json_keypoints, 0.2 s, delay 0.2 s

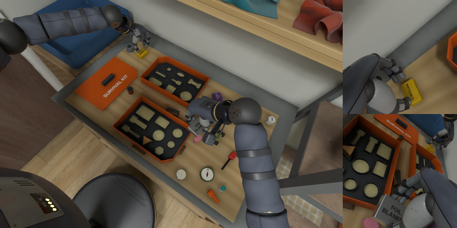R 520 -154 98, 0 0 -100, 20 98 0, 42, tips 14 -3 124, 24 53 125, 6 53 125, -10 42 59, -22 41 53. L 731 256 62, 0 0 -100, -100 7 0, 35, tips 15 -22 125, 24 -72 125, 6 -72 125, -10 -40 66, -21 -39 59. Base. Camera 254 -207 642, 40 22 -89, 56 -83 4
{"right": {"points": [519.9, -153.8, 218.1, 513.5, -183.8, 98.1, 525.6, -123.2, 98.2], "thumb": [14.2, -3.4, 124.2], "index": [24.0, 53.5, 125.2], "middle": [5.9, 53.3, 125.5], "ring": [-10.3, 41.6, 58.8], "little": [-21.6, 40.6, 53.5]}, "left": {"points": [730.9, 255.7, 181.7, 703.6, 257.6, 61.6, 758.8, 254.0, 61.8], "thumb": [15.1, -21.8, 124.7], "index": [24.2, -71.7, 125.2], "middle": [6.0, -72.4, 124.9], "ring": [-9.8, -40.1, 66.1], "little": [-21.3, -39.2, 59.4]}, "base": [0.0, 0.0, 0.000]}

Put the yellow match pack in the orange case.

{"right": {"points": [508.5, -120.2, 218.1, 510.8, -143.5, 98.1, 505.8, -96.6, 98.2], "thumb": [14.7, 2.7, 125.1], "index": [23.5, 50.6, 124.1], "middle": [6.5, 51.3, 124.0], "ring": [-10.5, 41.9, 58.4], "little": [-21.1, 39.9, 54.0]}, "left": {"points": [730.9, 255.5, 182.0, 703.8, 257.4, 62.0, 758.8, 253.7, 62.1], "thumb": [15.0, -21.9, 124.7], "index": [24.2, -71.9, 125.2], "middle": [6.0, -72.3, 124.8], "ring": [-9.8, -40.2, 65.5], "little": [-21.1, -38.8, 59.1]}}
